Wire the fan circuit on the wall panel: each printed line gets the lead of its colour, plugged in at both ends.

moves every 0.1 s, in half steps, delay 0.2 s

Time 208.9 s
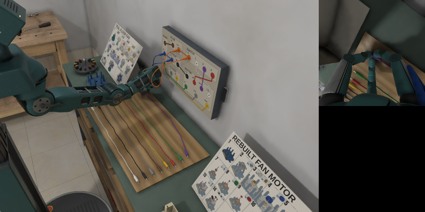C539 R476722558486594530551533420009t500490652i512507653m488507653e446674481

R500506500
Rt500500501m499501501
hold
Rm498501501
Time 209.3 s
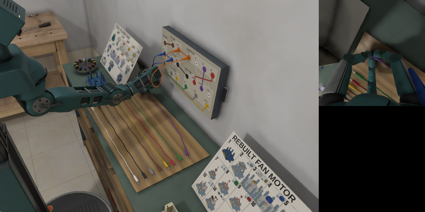C539 R476722558486594530551533420008t500490652i512507653m488507652e446674481

Rt500499501
hold
R494506492
R485506484498500501500
R475506472497500503500t500500499m501499499
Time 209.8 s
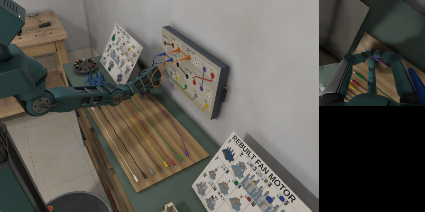C539 R476722558486594530551533420009t500490653i512507653m487508653e446674481

R468506464497502503500t500500498
R463508461495502504500t500501497i501500500
R463506461t500501499
R469506466
